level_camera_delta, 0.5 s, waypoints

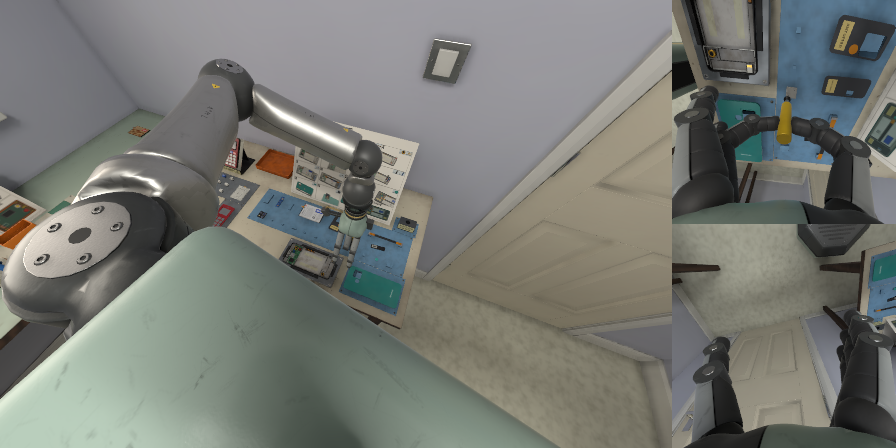R 520 288 0, 0 100 0, -84 0 55, 126, tips 0 -75 145, 23 74 147, 0 74 147, -23 74 147. L 47 633 331, -2 100 -6, 39 6 92, 8, tips 0 15 128, 23 -79 145, 0 -11 131, -23 -78 145. Base. Head 33 58. Camera 1503, 0 85 53, 100 0 0

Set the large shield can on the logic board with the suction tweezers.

R500500500 L498526502502500500492t500480486i500500500m500530474r500500500 B500500500
